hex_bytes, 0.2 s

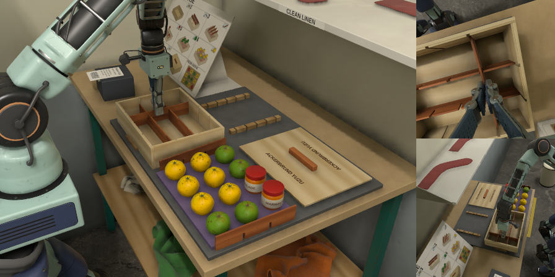R -150 634 1163, 1 100 1, -47 -1 88, 3. Base. Camera 700, 0 54 84, 100 0 0

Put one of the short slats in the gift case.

8027FE849800800800FFF800800800
